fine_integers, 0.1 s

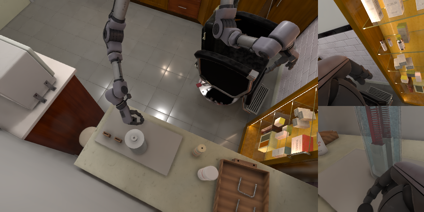R 473 -388 57, 20 67 -71, 92 -39 -11, 10, tips 14 27 124, 22 60 125, 5 43 67, -11 40 59, -27 38 54. L 557 285 379, 11 -5 -99, -5 -100 5, 96, tips 15 12 123, 26 -105 124, 5 -106 125, -16 -106 122, -40 -102 103. Base. Camera 829 -397 1054, -37 13 -92, 33 94 0
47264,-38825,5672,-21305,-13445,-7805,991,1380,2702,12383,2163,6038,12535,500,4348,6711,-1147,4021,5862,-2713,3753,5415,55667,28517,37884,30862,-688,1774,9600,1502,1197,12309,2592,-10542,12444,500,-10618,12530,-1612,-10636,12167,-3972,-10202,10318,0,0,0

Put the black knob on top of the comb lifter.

47314,-38808,5765,-21296,-13439,-7821,0,1696,4191,11919,2063,4432,11900,500,4347,6509,-1144,4116,5692,-2715,3863,5227,55662,28509,37878,30862,-689,1774,9600,1500,1195,12310,2592,-10540,12445,500,-10616,12531,-1612,-10635,12167,-3972,-10201,10319,17,-9,-3
